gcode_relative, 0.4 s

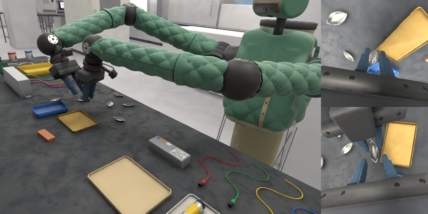R 705 -570 953, -15 57 -81, 97 26 0, 36. L 693 -525 934, 6 -24 -97, 97 26 0, 23. Camera 1161 181 1274, -73 -53 -42, -61 79 6

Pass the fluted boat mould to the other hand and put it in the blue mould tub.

T1 G91 G1 X-1.6 Y-0.6 Z1.2
T2 G91 G1 X-1.2 Y-1.0 Z0.4 A0.0 B0.0 C0.0 S17.0
